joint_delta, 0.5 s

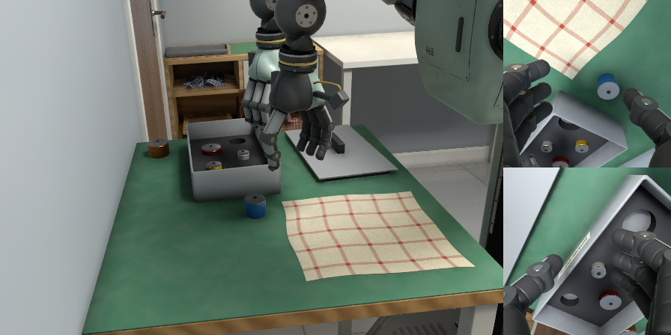R joints 129 17 -117 113 -63 29 143, 456 -54 125, 0 0 -100, 75 66 0, 46, tips 0 -33 145, 23 31 146, 0 31 146, -23 31 146. L joints 129 35 -116 123 -68 23 31, 451 137 125, 5 -5 -100, 83 56 1, 69, tips 0 44 145, 23 -43 147, 0 -43 147, -23 -43 147. Torso joints 605. Base. Camera 592 906 449, -8 -91 -41, -99 11 -4

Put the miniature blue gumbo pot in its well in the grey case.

R451308507272506554484501t500500500i500500500m500500500r500500500 L583685409569427505111501t500500500i500500500m500500500r500500500 B500500500
